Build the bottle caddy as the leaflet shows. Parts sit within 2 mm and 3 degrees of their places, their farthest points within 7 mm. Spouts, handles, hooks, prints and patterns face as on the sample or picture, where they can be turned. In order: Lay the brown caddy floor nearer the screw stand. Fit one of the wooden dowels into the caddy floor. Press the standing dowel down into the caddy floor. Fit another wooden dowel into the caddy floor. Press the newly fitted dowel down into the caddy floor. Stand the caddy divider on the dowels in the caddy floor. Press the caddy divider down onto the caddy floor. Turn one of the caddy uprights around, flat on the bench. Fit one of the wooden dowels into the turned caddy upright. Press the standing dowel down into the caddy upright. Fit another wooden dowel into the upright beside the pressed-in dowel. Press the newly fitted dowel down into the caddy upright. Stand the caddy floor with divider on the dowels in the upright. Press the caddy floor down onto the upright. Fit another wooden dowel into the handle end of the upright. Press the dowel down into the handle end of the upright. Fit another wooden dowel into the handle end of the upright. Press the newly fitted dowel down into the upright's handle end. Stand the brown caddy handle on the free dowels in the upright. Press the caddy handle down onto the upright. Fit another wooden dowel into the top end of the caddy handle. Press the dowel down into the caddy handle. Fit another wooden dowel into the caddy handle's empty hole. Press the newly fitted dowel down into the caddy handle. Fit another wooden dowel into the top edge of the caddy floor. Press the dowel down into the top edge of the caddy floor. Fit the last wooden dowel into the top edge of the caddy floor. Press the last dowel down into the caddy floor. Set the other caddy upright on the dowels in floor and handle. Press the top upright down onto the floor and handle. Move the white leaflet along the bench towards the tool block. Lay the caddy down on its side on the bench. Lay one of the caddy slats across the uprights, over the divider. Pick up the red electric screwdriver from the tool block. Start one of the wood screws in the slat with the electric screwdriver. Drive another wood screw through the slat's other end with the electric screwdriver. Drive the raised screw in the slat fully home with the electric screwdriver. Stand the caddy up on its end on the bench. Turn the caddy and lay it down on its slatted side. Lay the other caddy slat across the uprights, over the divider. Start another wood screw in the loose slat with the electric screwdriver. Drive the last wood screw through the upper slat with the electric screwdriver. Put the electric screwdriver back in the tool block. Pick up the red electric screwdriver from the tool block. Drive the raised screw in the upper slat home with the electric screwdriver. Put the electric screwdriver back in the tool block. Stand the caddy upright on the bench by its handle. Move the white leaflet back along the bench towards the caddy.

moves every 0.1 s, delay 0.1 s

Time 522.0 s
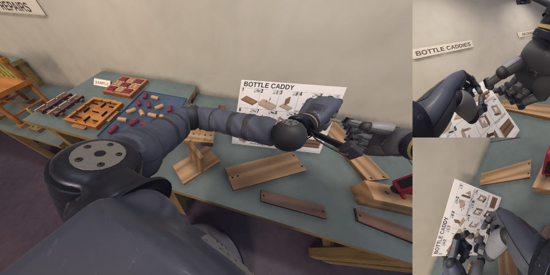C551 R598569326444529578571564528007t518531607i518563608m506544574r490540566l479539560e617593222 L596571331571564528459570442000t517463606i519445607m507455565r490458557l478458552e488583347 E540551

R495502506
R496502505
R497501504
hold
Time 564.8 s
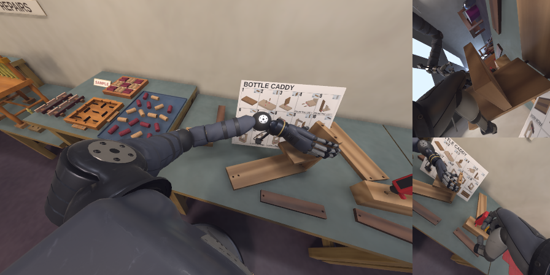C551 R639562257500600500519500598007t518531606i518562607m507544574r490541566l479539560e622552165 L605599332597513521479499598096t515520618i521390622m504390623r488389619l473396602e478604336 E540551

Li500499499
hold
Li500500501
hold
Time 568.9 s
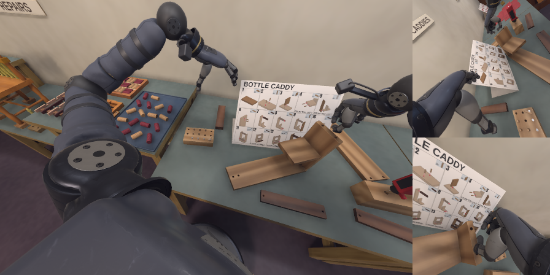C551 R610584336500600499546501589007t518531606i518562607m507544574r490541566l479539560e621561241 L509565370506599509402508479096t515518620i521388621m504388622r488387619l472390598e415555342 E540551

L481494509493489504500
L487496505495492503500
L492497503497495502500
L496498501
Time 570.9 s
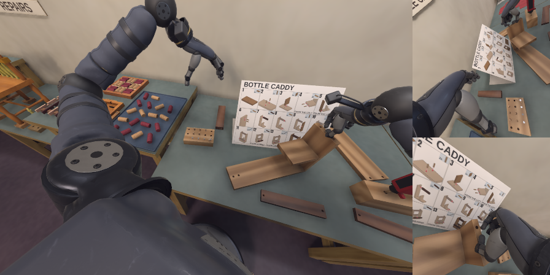C550 R609591337500600501545499589005t516533602i518562607m507544574r490541566l479539560e621566241 L501562374500600500407500463096t515518620i521388621m504388622r488387619l472390598e414554343 E540551

Rt503497506
R503518502t503496507
Rt503495508
Rt503494508
Rt504493509
R502518502
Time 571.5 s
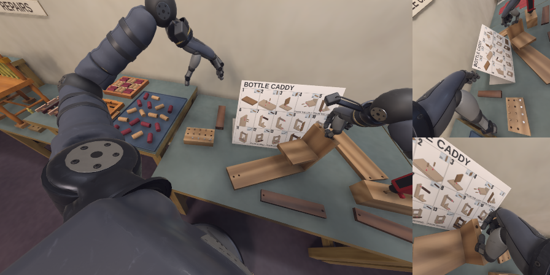C550 R610591337501600502545498589005t517534603i518562607m507544574r490541566l479539560e621567241 L501562374500600500407500463096t515518620i521388621m504388622r488387619l472390598e414554343 E540551

Rt504492509
Rt504492509
Rt504492509
Rt504491509 Lt500499500i499501500m500507501r500502500
Rt504491509 Lt500498502i497503502m500531498r499521502l500508504
Rt504490509 Lt500495503i495505502m501560476r500552491l503539508
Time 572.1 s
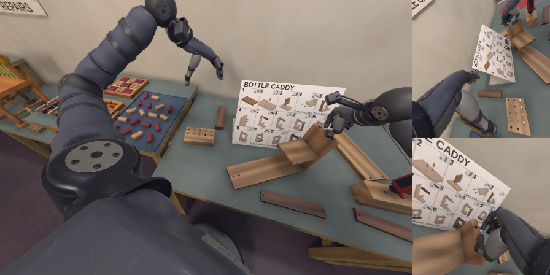C550 R610591337501600502545498589005t517533604i518562607m507544574r490541566l479539560e621566241 L501562374500600500407500463096t515518620i520389621m504399623r488393620l472392600e414554343 E540551

Lt500494503i495505502m502556458r502567462l506565488
Rt504489509 Li498504502m500533457r503548447l506559460
Li498501500m500511478r501519459l502531457
Rt504489509 Li499501500m501503491r501502482l501506475
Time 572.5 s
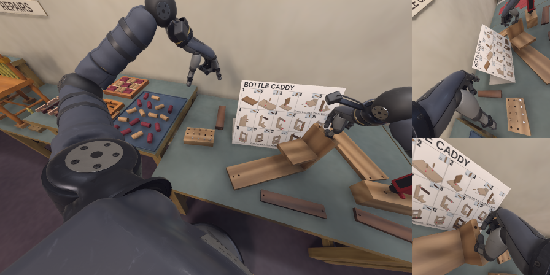C550 R610591337501600502545498589005t518533605i518562607m507544574r490541566l479539560e621566241 L501562374500600500407500463072t515512623i516395624m506455578r490460571l478462570e414554343 E540551

Rt504488509 Lm500501496r500500495l501499491
Ll501499497
Lr500500499l501499497
Rt503487508
hold
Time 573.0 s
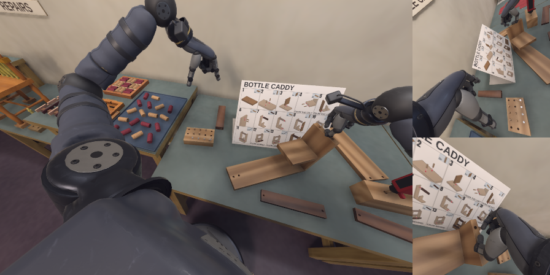C550 R610591337500600502545498589006t518532605i518562607m507544574r490541566l479539560e621566241 L501562374500600500407500463069t515512623i515399625m506456574r490460566l479461560e414554343 E540551

hold
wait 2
R501518499t503488507 L503506502500502500500t500491501i500504500
R501515499 L504512501500504500500t500485501i500511500
R501508500 L505521499499508501500t500485499
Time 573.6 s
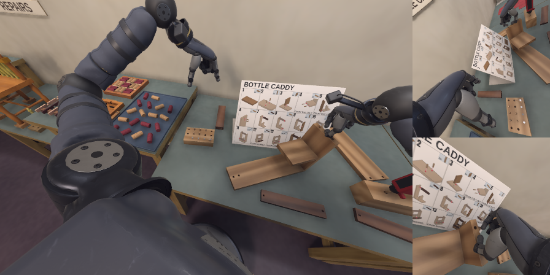C550 R610591337500600501545499589007t518532606i518562607m507544574r490541566l479539560e621566241 L501564373501600500406501466058t515504624i515404627m506456574r490460566l479461560e413554342 E540551

R500500499t502488506 L505529497499512501500t500488493i500506498
R501490494500499500500t501490505e504492495 L505537495500515500500t500488486i500508488
R503481487t500493502 L505541493500517500500t500490484i500512482
R508476477501497499500t498503498 L505543492500518500500t501489489i501510485
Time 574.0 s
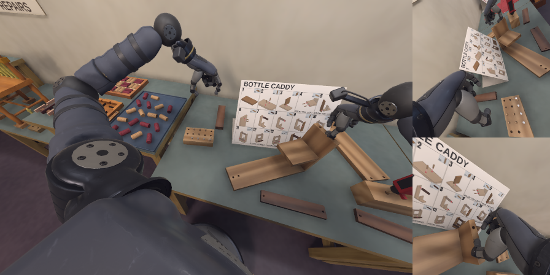C551 R610586334500600500545500589017t520521611i518562607m507544574r490541566l479539560e622563238 L503579371499600500401499487034t516487612i516419615m506456574r490460566l479461560e410555339 E540551

R512479469500496500500t498508496 L506544493500518499500t501488494i501509492
R516485461500496500500t498509496 L506544493500518499500t501490498i501510498
R517489455500496500500 L506545492500518500500t501490499i501512499e505509503
R517491452500496500500 L506544492500518500500t500501499i500501499l500500499e509512505
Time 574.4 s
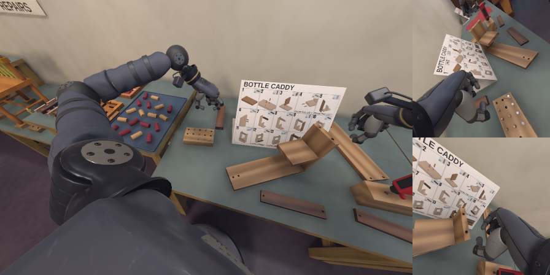C551 R616579318501600501539499592008t518530607i518562607m507544574r490541566l479539560e628561224 L505598368500600500401500514015t517474606i517431607m506456574r490460566l479461560e411559340 E540551

R517490452500496501500 L506543493501518500500t500495498i501505497m500500497r500500498l500500498e512516506
R517489452499496501500 L506544492500519500500t500502500i500504500m501500500r501500500l501500500e513518506
R517489453499495500500 L506544492500518500500t500499501i500504501m500500501r500500501l500500501
R517488454499495500500 L505539494500516500500t501499501i500502502r500500501l500500501
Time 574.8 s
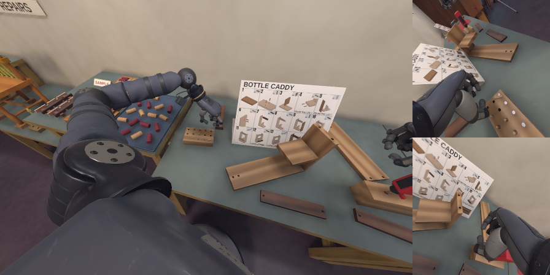C551 R623574298501600501533499594007t517531606i518562607m507544574r490541566l479539560e630560203 L508617364500600500408500540012t517473606i518436607m507457574r490460566l479461559e417567342 E540551

R518487454500496500500 L503533495500514500500t500497501
R517486453500496500500 L502523497501510500500t500494498i501507498m500500499r500500498l500500499
R517486453499495500500 L501514498501506500500t500499500i500501500m501500500r500499500l501500500
R517486454499495501500 L500506499i500499500m500500501r500500501
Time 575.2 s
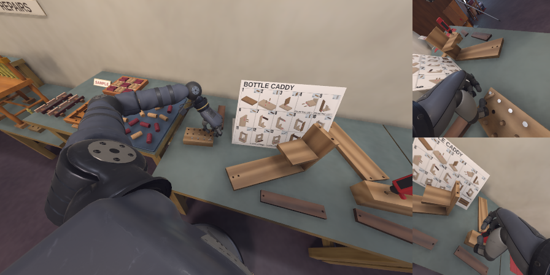C551 R630569278501600501527499596007t517531606i518562607m507544574r490541566l479539560e628557183 L509627363500600500416500554005t517468605i518440607m506457574r490460565l478461559e421572343 E540551

R516487455500496501500 Lm500500501r500500501
R514489460500496500500
R512490466500496500500
R509493476
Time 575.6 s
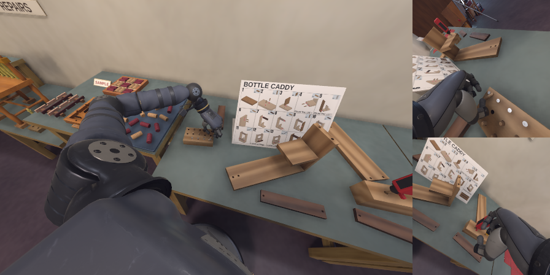C551 R637564261501600501521499598007t517531606i518562607m507544574r490541566l479539560e623553167 L509628363500600500416500554008t517470606i518436608m506457575r490460566l479461560e421572343 E540551

R506496486499499500500
R503499494
hold
R500500500
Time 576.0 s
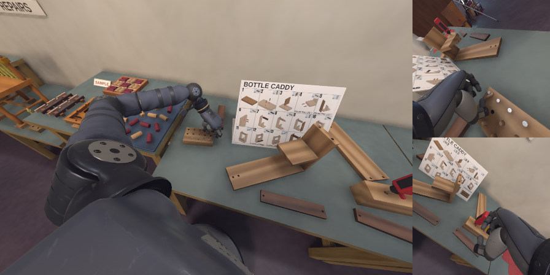C551 R638563257501600500520500598007t517531606i518562607m507544574r490541566l479539560e621552164 L509628363500600500416500554008t517470606i518436608m506457575r490460566l479461560e421572343 E540551

hold
L500501500
L500503500
L500505500
L499508500499500500500
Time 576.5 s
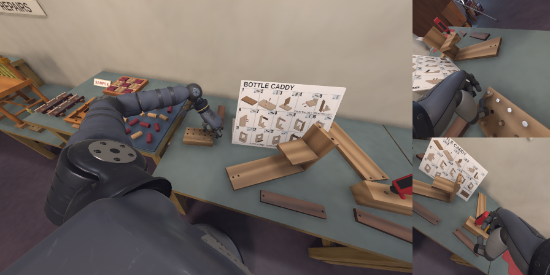C551 R638562257501600500520500598007t517531606i518562607m507544574r490541566l479539560e622552164 L509629363500600500416500554008t517470606i518436608m506457575r490460566l479461560e421573343 E540551

L499510500
L500510500
L500508500500501500500
L500506500
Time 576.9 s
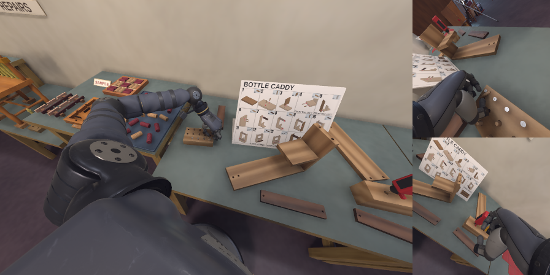C551 R638562257501600500520500598007t517531606i518562607m507544574r490541566l479539560e622552164 L509633363500600499416500554008t517470606i518436608m506457575r490460566l479461560e422574343 E540551

L500504500
hold
L500501500
Lt500495500i500504501
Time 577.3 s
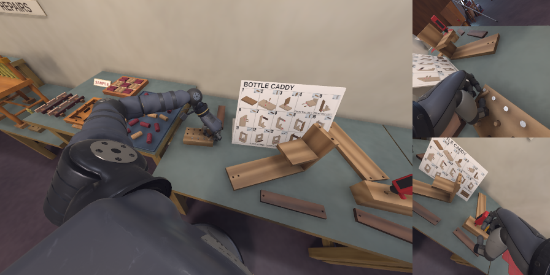C551 R638562257501600500520500598007t517531606i518562607m507544574r490541566l479539560e622552165 L509634363500600499416500554008t517470606i518437607m506457575r490460566l479461560e422575343 E540551

hold
Li500504500
Lt500498500i501505500
Li501505500
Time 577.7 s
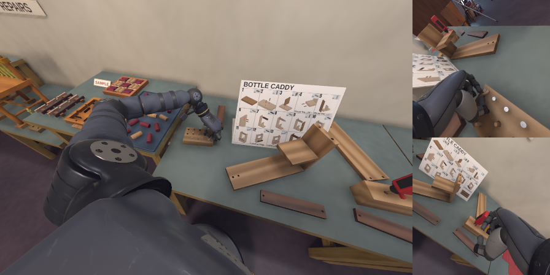C551 R638563257501600500520500598007t517531606i518562607m507544574r490541566l479539560e622552165 L509634363500600499416500554001t518465606i518441607m506457575r490460566l479461560e422575343 E540551

Lt500498500
Lt500498500i500504501
Lt500497500i500504500
Lt500500499i500501499m500500499r500500499
